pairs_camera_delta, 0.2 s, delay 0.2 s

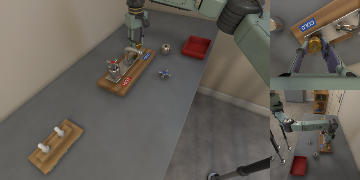R 9 -232 707, 3 64 77, -84 44 -33, 39. Base. Camera 1243, -3 -64 -77

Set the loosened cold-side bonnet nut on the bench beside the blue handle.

position x=+0 y=-28 z=-36 grip=-9 | base forward=+0 left=+0 turn_left=+0.0
